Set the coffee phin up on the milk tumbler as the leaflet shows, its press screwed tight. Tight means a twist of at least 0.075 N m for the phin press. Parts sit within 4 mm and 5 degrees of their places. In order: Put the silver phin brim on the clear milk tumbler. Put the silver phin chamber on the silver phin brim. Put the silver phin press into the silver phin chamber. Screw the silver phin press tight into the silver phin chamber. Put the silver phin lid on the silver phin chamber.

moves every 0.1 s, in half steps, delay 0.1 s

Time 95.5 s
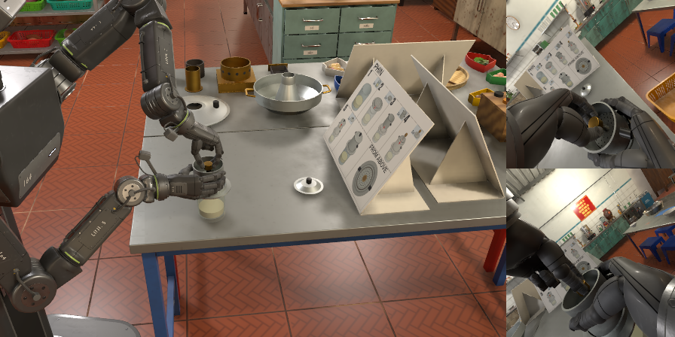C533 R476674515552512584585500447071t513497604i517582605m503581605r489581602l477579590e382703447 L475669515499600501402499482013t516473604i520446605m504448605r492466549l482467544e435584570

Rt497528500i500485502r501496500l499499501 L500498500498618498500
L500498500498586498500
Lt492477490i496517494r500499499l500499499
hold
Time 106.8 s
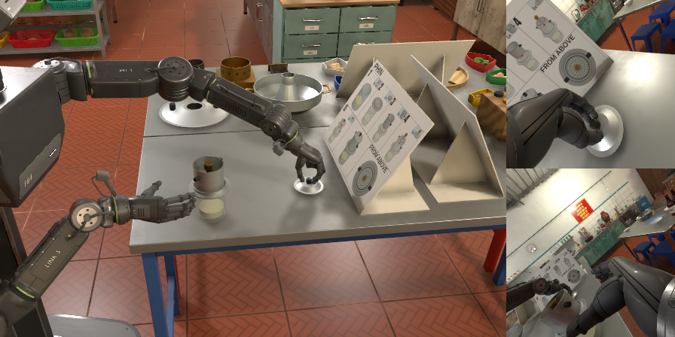C533 R459669488552512585585500448080t513489603i518589604m503590605r489590602l476588586e366702420 L543701545500600500400500504018t513476605i520447606m505444605r492466555l482467550e451635567

Lt500496500i500506500m500504500
Lt499496500i500506499m500504500
Lt499500500i499501499m500504500
Lm500504500
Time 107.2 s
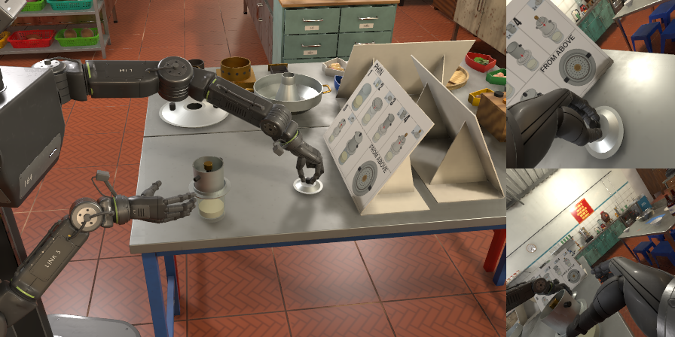C533 R459669488552512585585500448080t513489603i518589604m503590605r489590602l476588586e366702420 L543701545500600500400500504010t512474605i521452606m505449605r492466555l482467550e451635567

Lt501496499i499503499m500500499
Lt501491498i499505499m500501499l500500499
Lt501488497i499506499m500502499r500500497l501500498
Lm500503499
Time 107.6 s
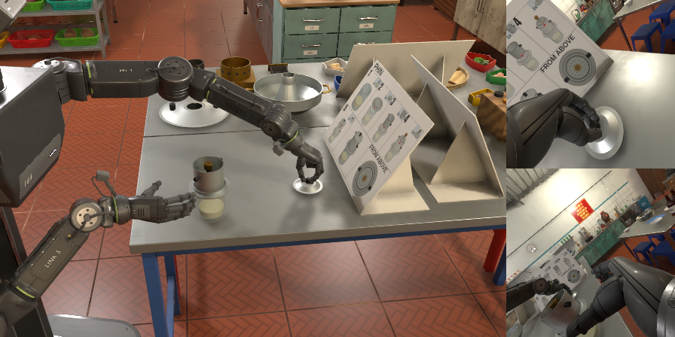C533 R459669488552512585585500448080t513489603i518589604m503590605r489590602l476588586e366702420 L543701546500600500400500504009t512473605i520452606m505450605r492466555l482467550e451635567

L496488499i499506498l501500498
L496470499m500504498r500500498l501500498
L487446494r500500498e495456520
L471420488500502500500e491434535
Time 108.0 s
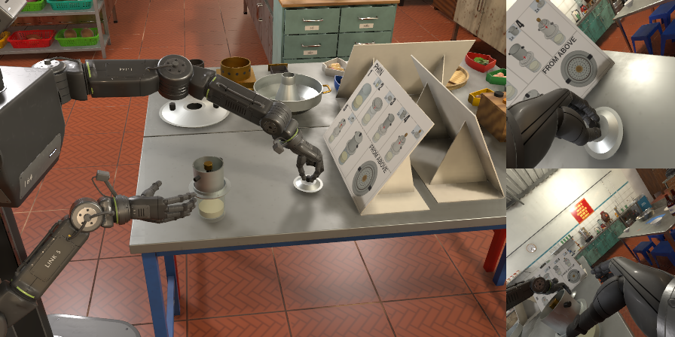C533 R459669488552512585585500448080t513489603i518589604m503590605r489590602l476588586e366702420 L543699545500600500400500504008t512472605i520453606m505450605r492466552l483467547e451634568

L452402481t502490497r500500498l500500498e480418552
L435394474500504500500t502489496i499506498r500500498e471412558
L418394468500504500500t502487496i499507498m499505498r500500498l500500498e465412560
L406400462500504500500r500499498l500500498e459422559
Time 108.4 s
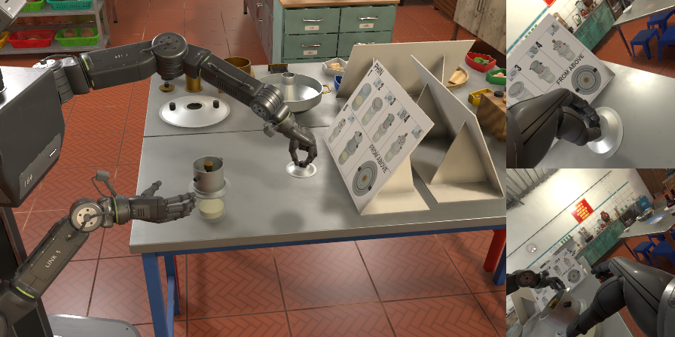C533 R459669488552512585585500448080t513489603i518589604m503590605r489590602l476588586e366702420 L536683542501600500400501505008t512472604i520453606m505450605r492466550l483467545e448621576

L397408457500504502500e458430551
L392418454500506502500l500499499e457436544
L388424453
L386426451500504502500m500506497r499499499
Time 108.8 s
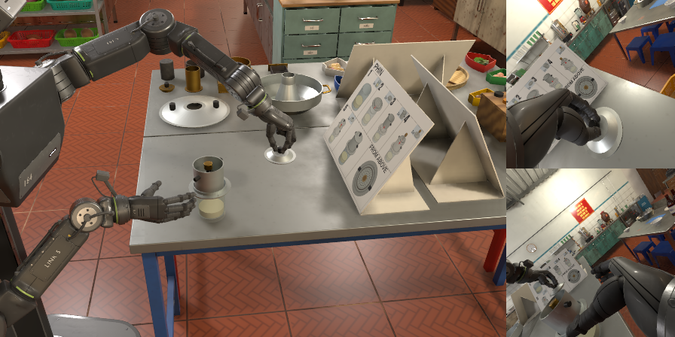C533 R459669488552512585585500448080t513489603i518589604m503590605r489590602l476588586e366702420 L519669535501600500400501508007t512471604i521454606m504450605r492465548l482466543e441608585

L384430451500504502500
L382436450500506502500
L382450450e469464516
L384468451500506502500e474466510
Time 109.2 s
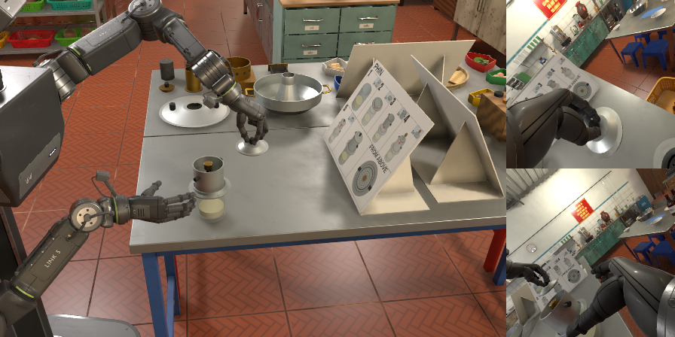C533 R459669488552512585585500448080t513489603i518589604m503590605r489590602l476588586e366702420 L501658527502600500401502510007t512471604i521454606m504450605r491464547l482466543e434601591

L397484457
L416494466
L443500476
hold
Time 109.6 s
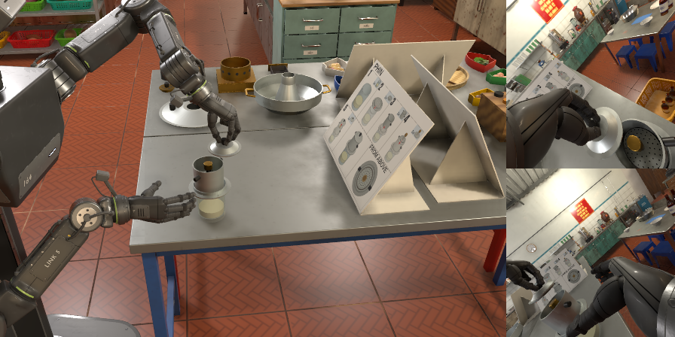C533 R459669488552512585585500448080t513489603i518589604m503590605r489590602l476588586e366702420 L485655521501600500401501512007t512471604i521454606m504450605r491464547l482466543e430596592

hold
L494500497
L496500499500502502500
hold
hold
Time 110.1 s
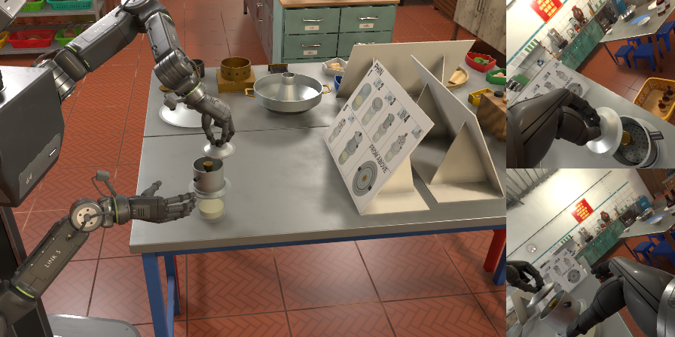C533 R459669488552512585585500448080t513489603i518589604m503590605r489590602l476588586e366702420 L482655519501600500401501513007t512471604i521454606m504450605r491464547l482466543e430596592

hold
hold
hold
Lt502489497i497507497l500499499
hold
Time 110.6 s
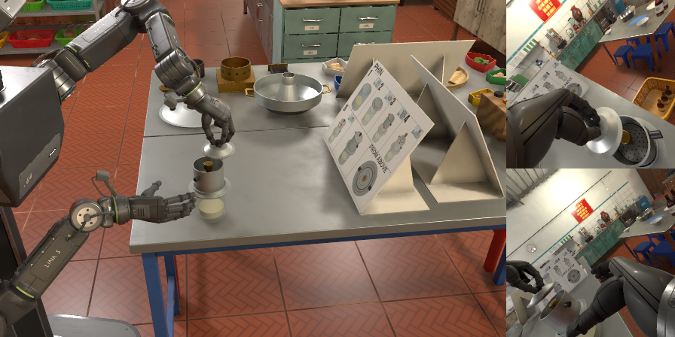C533 R459669488552512585585500448080t513489603i518589604m503590605r489590602l476588586e366702420 L482655519500600500401500513007t512471604i521454606m504450605r491464547l482466543e430596592

hold
hold
hold
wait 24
Lt501488496i499506498m501505498
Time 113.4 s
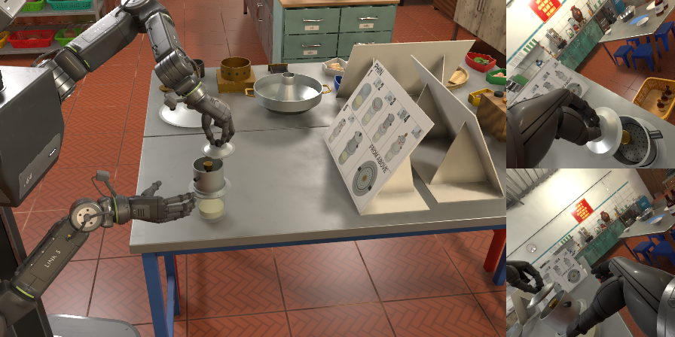C533 R459669488552512585585500448080t513489603i518589604m503590605r489590602l476588586e366702420 L482655519500600500401500513007t512472605i520454605m504450604r491464547l482465543e430596592

hold
hold
L487506490
L474514482496500497500
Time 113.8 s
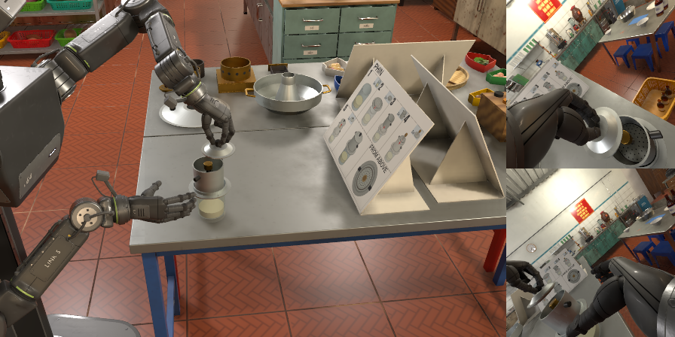C533 R459669488552512585585500448080t513489603i518589604m503590605r489590602l476588586e366702420 L482655519500600500401500513007t511472604i520454606m506449605r491464547l482465543e430596592

L465522475494500497500
L461526474494500497500
L470528482
L481528489
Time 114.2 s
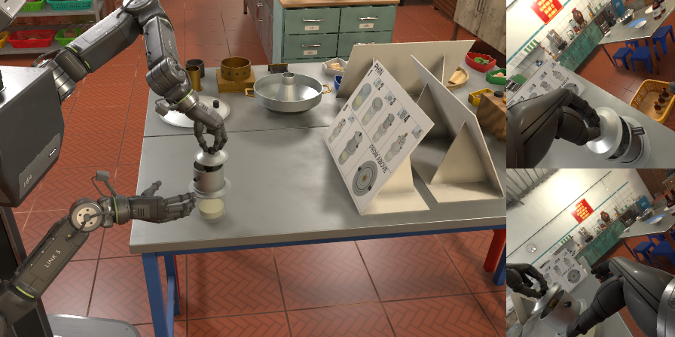C533 R459669488552512585585500448080t513489603i518589604m503590605r489590602l476588586e366702420 L477659516501600497401502513007t511471604i520454606m506449605r491464547l482465543e431597591

L493522495498500500500
L498514500
hold
hold
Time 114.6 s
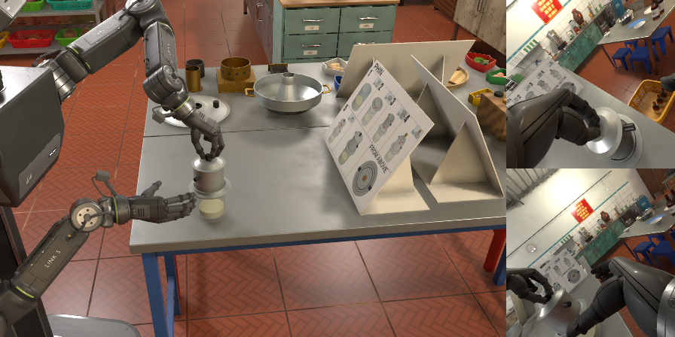C533 R459669488552512585585500448080t513489603i518589604m503590605r489590602l476588586e366702420 L476663515502600496401502513007t511471604i520454606m506449605r491464547l482465543e433598590

L498500500t503489497m499507498
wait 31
Lt501493498i499503499m500504498
Lt500499500i500501500m500501500
Lt500501500i500499500m500499500
Lt500502500i500498500m500498500
Lt500502500i500498500m500498500
Lt500502500i500497500m500497500
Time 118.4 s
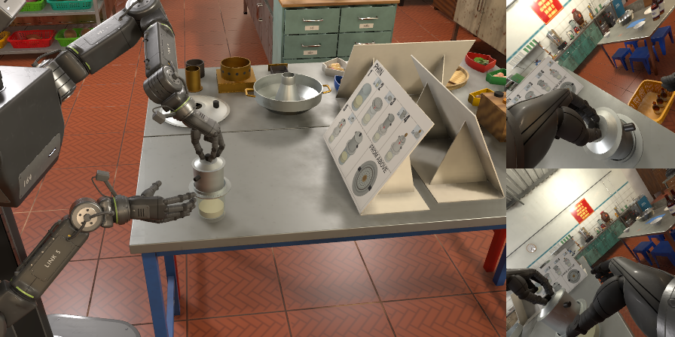C533 R459669488552512585585500448080t513489603i518589604m503590605r489590602l476588586e366702420 L476663515502600496401502513011t511474605i520452606m505448605r491464547l482465543e433599591

Lt501506500i500490500m500493500r500500501l500501502
Lt501508500i500487500m500491500r500501503
Lm500494500l501502505
Lr500501506l500500503
